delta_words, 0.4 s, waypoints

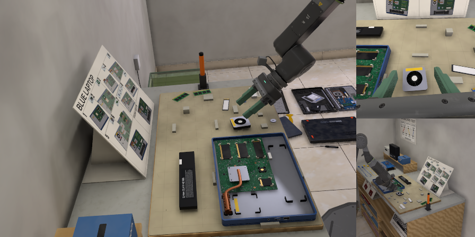R 152 641 999, -77 63 -8, -12 -1 99, 72. Base. Camera 724, -5 55 83, 100 10 0

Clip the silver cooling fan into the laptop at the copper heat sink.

R right 2 down 10 near 3 tipnear 1 tipright 1 B500500500
